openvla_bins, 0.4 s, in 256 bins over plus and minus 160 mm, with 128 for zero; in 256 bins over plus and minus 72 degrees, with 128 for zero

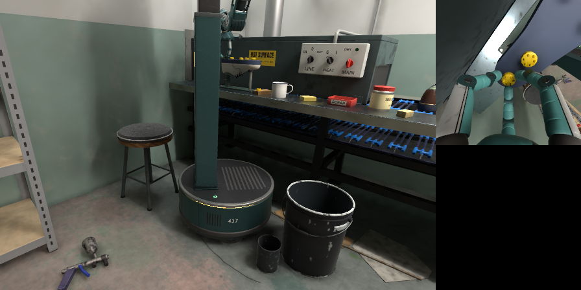R 52 -592 1640, -3 94 35, -52 28 -81, 28, tips 0 -23 152, 19 11 153, -19 11 153. Base. Camera 910, 3 -93 -35

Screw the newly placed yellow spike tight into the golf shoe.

128 129 128 129 127 127 14 128 132 126 121 124 124 134 124 124 128 128 128
